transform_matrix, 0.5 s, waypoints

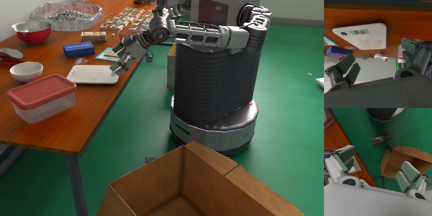R 503 70 916, 0 0 -100, 0 100 0, 112. L 828 135 840, 53 -57 -63, 59 78 -21, 112. Camera 1419 1137 1359, -54 -64 -54, -77 64 1
right matrix: -1.000 0.000 -0.003 0.503 0.000 1.000 -0.002 0.070 0.003 -0.002 -1.000 0.916; gripper: 0.112
left matrix: -0.610 0.592 0.527 0.828 0.264 0.779 -0.569 0.135 -0.747 -0.208 -0.631 0.840; gripper: 0.112

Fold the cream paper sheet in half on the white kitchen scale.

right matrix: -1.000 0.001 -0.001 0.503 0.001 1.000 -0.001 0.070 0.001 -0.001 -1.000 0.916
left matrix: -0.482 0.672 0.562 0.837 0.436 0.740 -0.512 0.065 -0.760 -0.001 -0.650 0.865
